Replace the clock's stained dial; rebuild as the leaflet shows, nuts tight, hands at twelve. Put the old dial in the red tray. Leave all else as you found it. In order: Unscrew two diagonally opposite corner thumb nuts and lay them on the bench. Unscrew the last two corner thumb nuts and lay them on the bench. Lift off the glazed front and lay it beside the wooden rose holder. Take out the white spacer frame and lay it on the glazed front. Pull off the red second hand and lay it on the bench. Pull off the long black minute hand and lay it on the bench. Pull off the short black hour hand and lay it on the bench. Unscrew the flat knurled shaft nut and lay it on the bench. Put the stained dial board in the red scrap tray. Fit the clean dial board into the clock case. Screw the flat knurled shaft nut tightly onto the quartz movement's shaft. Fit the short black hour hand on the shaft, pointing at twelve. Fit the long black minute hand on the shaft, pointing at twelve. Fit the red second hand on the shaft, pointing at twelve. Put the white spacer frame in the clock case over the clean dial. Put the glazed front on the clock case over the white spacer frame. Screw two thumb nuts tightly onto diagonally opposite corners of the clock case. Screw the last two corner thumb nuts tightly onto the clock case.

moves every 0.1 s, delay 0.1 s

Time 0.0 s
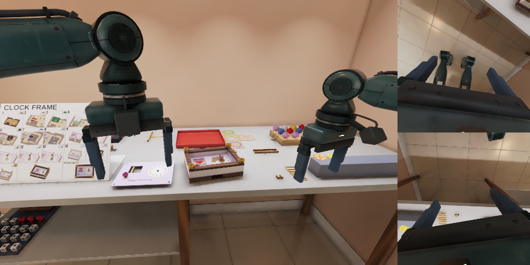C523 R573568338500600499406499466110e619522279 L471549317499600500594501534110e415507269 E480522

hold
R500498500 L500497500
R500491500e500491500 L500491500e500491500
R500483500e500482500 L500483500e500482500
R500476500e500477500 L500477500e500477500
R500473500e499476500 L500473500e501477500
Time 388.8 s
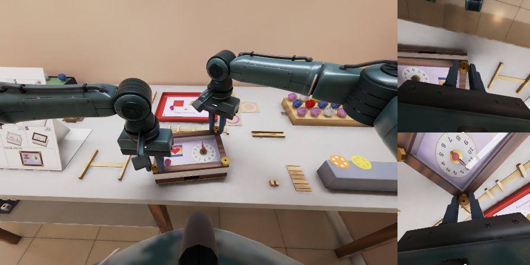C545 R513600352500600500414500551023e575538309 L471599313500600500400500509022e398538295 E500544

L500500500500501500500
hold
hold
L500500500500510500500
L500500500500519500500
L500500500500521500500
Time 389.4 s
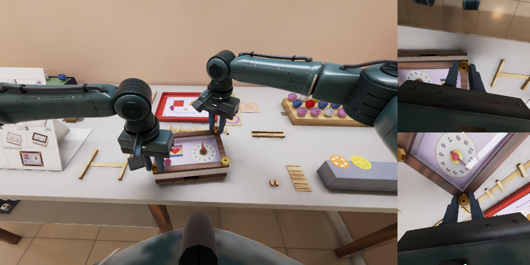C545 R513600352500600500414500551023e575539309 L471599313500600500402500522022e398539295 E500544

L500500500500519500500
L500500500500512500500
hold
hold
L500500500500510500500
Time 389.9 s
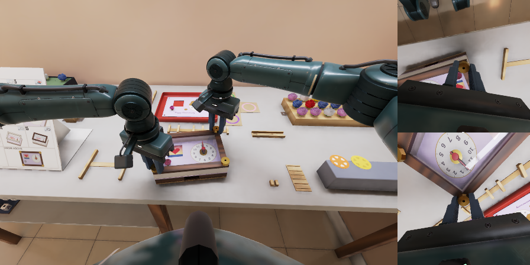C545 R513600352500600500414500551023e575539309 L471599313500600500409500542022e398539295 E500544

L500500500500520500500
L500500500500522500500
L500500500500519500500
L500500500500513500500
hold
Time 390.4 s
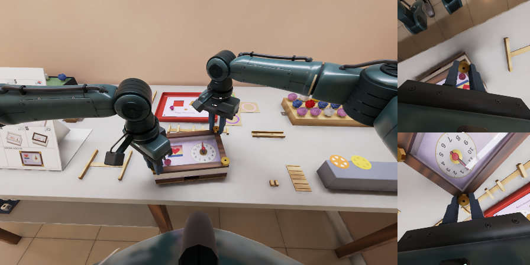C545 R513600352500600500414500551023e575539309 L471599313500600500425500566022e398539295 E500544

hold
L500500500500511500500
L500500500500520500500e500496500
L500500500500522500500
L501500499500520500500
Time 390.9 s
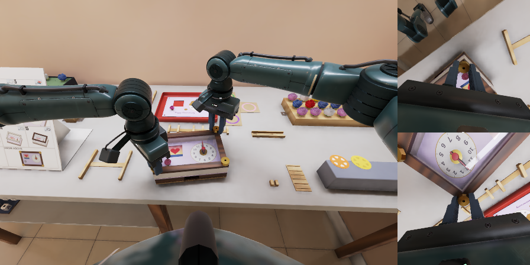C545 R513601352500600500414500551023e575539309 L471599313500600500436500577022e398539295 E500544

L501500499500513500500
hold
hold
L500500499500510499500
L500500499500516500510
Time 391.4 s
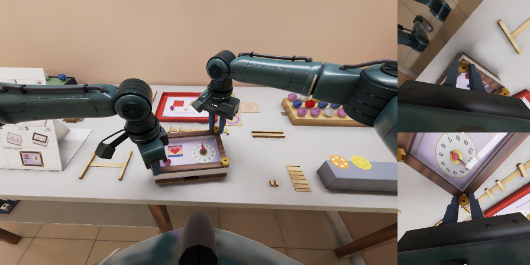C545 R513601352500600500414500552023e575539309 L471599314500600500452500588023e398539295 E500544

L501500499500512500507
L501500500500505500500
hold
L499500500
hold
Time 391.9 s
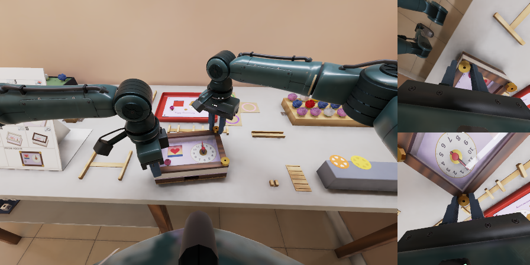C545 R513601352500600500414500551023e575539309 L471599313500600500465500594030e398539296 E500544

hold
hold
L500500500500479500500
L500500500500458500500
L500500500500450500500e500497500
Re500499500 L500500500500450499500
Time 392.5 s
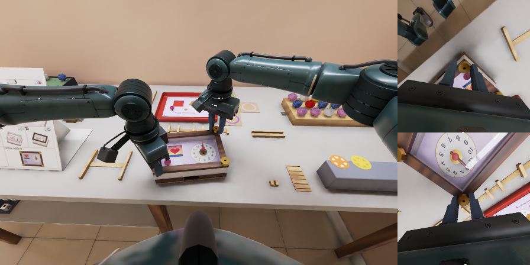C545 R513600352500600500414500551023e575538309 L471599313500600500425500566030e398538296 E500544

L500499500500450499500
L500500500500449500500
R500500500 L500500500499449500500
L500500501499449500500
L500500500500449500500
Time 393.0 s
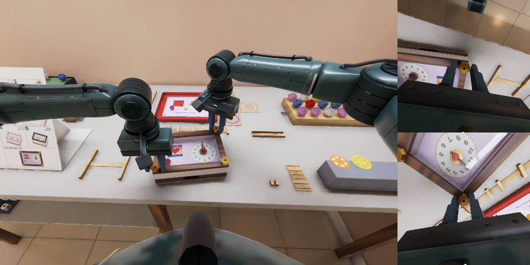C545 R513600352500600500414500551023e575538309 L471599313500600500402500479030e398539295 E500544

L500500500500449500500e500498500
L500500500500449500500
L500500500500450500500
L500501500500450500500
L500500500500449500500e500497500
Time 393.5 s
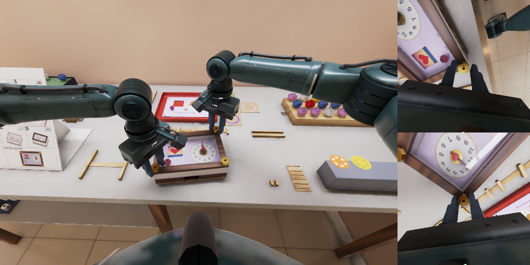C545 R513601352500600500414500551023e575538309 L471599313500600500450500413030e398539295 E500544

L500500500500449500500
L500499500500451500500
L500500500500462499500
L500500500500476499500
L500500500500488500500
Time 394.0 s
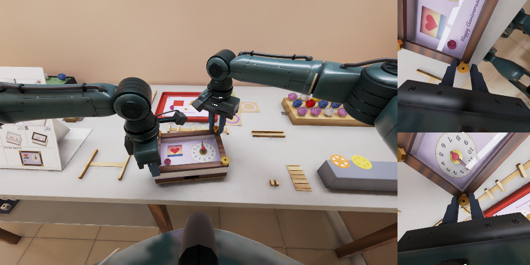C545 R513600352500600500414500551023e575538309 L471598313500600500529500404030e398538295 E500544

hold
hold
L500500500500501500470
hold
hold
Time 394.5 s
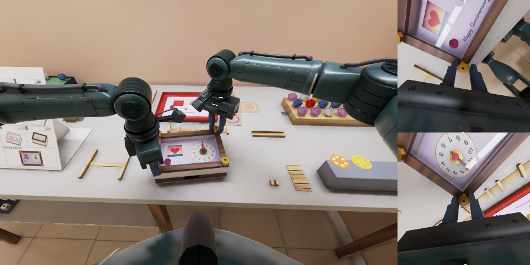C545 R513600352500600500414500551023e575538309 L471598313500600501535501406024e398538295 E500544

hold
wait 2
L500500499499509500500
L500500499499517500500
L500500500500515500500
hold
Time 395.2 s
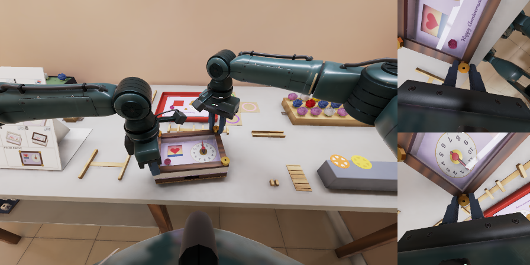C545 R513600352500600500414500551023e575538309 L471598313500600500522500402024e398539295 E500544

hold
L500500500500510500500
L500500500500519500500e500498500
L500500500500522500500
L500500500500519500500
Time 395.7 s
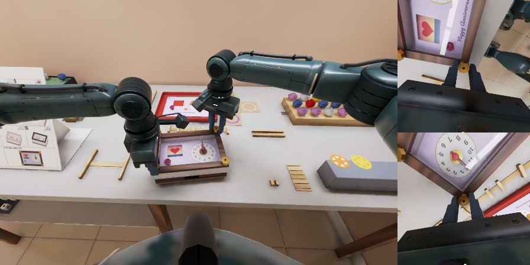C545 R513600352500600500414500551023e575538309 L471599313500600500506500400024e398539295 E500544

L500500500500511500500
hold
L500500500500501500500
hold
hold
L500500500500510500500
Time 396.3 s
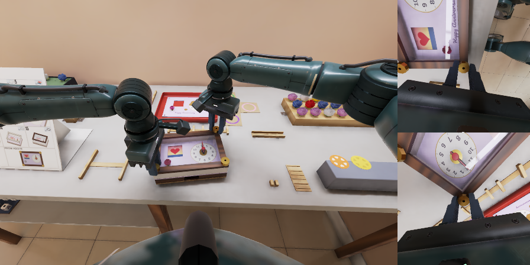C545 R513601352500600500414500551023e575538309 L471599313500600500488500401022e398539295 E500544

L500500500500519500500
L500500500500522500500
L500500499500521500500
L500500500500513500500
hold
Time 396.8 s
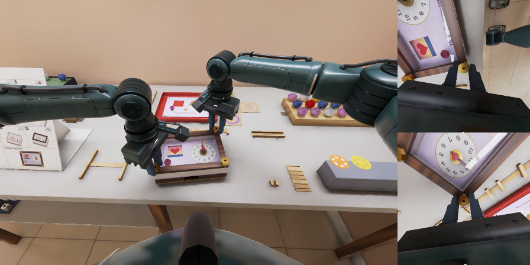C545 R513601352500600500414500551023e575538309 L471599313500600500460500408024e398539295 E500544

L500500500500502500500
hold
hold
R500500501500500500513 L500500500500501500512
hold
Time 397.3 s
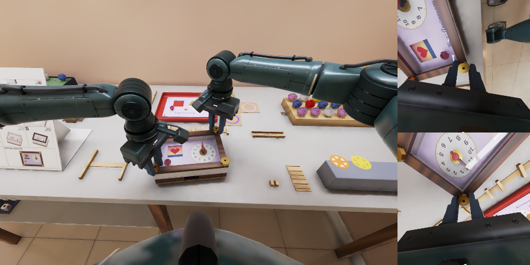C545 R513601352500600500414500551023e575538309 L471599313500600500458500409025e398539295 E500544

hold
hold
R500498499 L500498500
R500486499 L500488500e501491500
R501471499 L500475500500500500507e500483499
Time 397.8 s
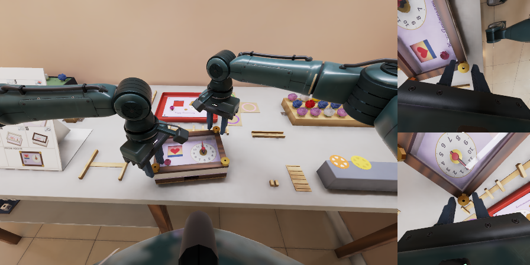C545 R513599352500600500414500551036e575537309 L471597313500600500457500410036e398538295 E500544

R504458496500500500503 L499463499
R509454490500500500513 L494458497500500500517
R520464477e528480489 L480463493
R531480464500500500516e543485482 L466473487500500500519
R537489458e548493478 L458481484
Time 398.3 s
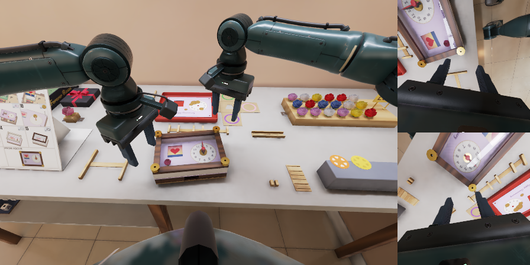C545 R520580345500600500414500551054e581529306 L465580311500600500457500410061e394530292 E500544

R538491457499500500512e548497474 L457485484
R538491457 L462489487
R537492458 L471492490
R532494464 L484496494
R524495473
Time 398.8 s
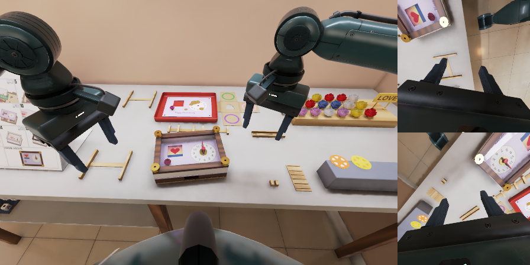C544 R541575321500600500414500551070e609527290 L446573304501600500457500410070e378530273 E500544

R514497485
R505500494
hold
hold
hold
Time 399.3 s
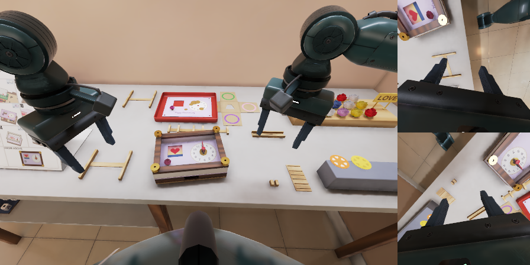C545 R545574317500600500414500551070e613527286 L446573304500600500457500410070e378530273 E500544

hold
hold
hold
hold
hold
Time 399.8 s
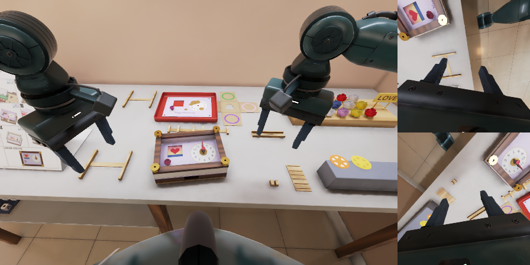C545 R545574317500600500414500551070e613527286 L446573304500600500457500410070e378530273 E500544

hold
hold
hold
hold
hold
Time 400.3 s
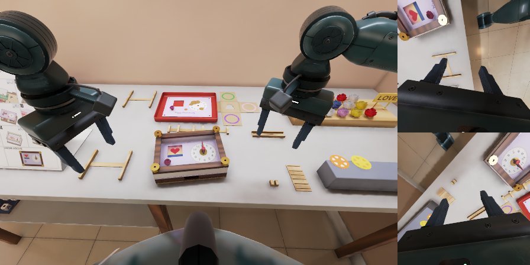C545 R545574317500600500414500551070e613527286 L446573304500600500457500410070e378530273 E500544

done
